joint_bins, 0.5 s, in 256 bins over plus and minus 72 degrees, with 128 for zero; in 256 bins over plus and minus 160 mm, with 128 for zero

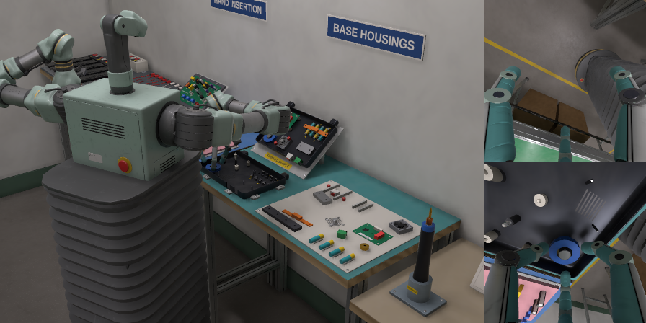R joints 77 15 -90 92 -130 96 76, 484 15 816, 0 14 -99, -88 47 7, 58, tips 0 -37 147, 32 18 147, -32 19 147. L joints 113 97 -79 138 -128 151 -72, 219 421 1041, 0 0 -100, 56 -83 0, 142, tips 0 82 147, 71 -41 147, -71 -41 147. Torso joints 329. Base. Camera -1076 -988 1711, 78 44 -44, 48 -88 -2

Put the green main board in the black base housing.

132 133 130 135 131 132 128 61 128 137 127 119 124 128 136 123 128 128 128 128 128 128 128 128 255 128 128 128 128 128 128 128 128 128 128 128 128 128
